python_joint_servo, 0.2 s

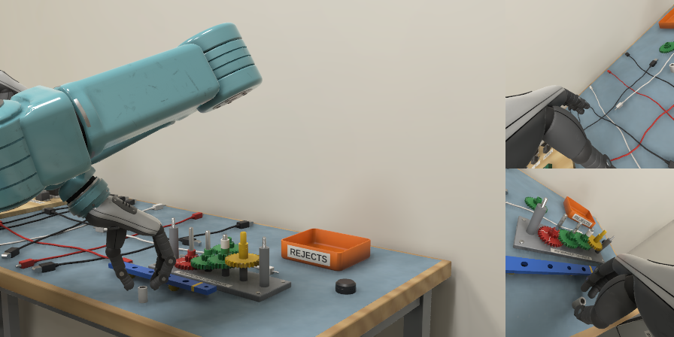R joints 120 13 -116 135 75 -101 164, 386 -123 35, 5 -4 -100, 72 -69 7, 23, tips 16 28 124, 24 66 125, 6 66 125. L joints 79 63 -33 129 72 -105 51, 460 292 206, 0 0 -100, -100 0 0, 96, tips 15 12 123, 21 -106 124, 4 -106 125. Torso joints 224. Base. Camera -269 -860 375, 77 61 -17, 62 -78 -1
right.servo_j([2.086, 0.234, -2.025, 2.354, 1.313, -1.770, 2.856])
right.gripper.move(0.023)
right.move_thumb(0.016, 0.028, 0.124)
right.move_index(0.024, 0.066, 0.125)
right.move_middle(0.006, 0.066, 0.125)
left.servo_j([1.378, 1.099, -0.570, 2.258, 1.259, -1.831, 0.897])
left.gripper.move(0.096)
left.move_thumb(0.015, 0.012, 0.123)
left.move_index(0.021, -0.106, 0.124)
left.move_middle(0.004, -0.106, 0.125)
torso.move(0.224)
base.move(0.000, 0.000, 0.000)

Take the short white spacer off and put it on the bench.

right.servo_j([2.164, 0.308, -2.000, 2.404, 1.282, -1.730, 2.692])
right.move_thumb(0.016, 0.027, 0.124)
left.servo_j([1.375, 1.098, -0.572, 2.257, 1.256, -1.829, 0.897])
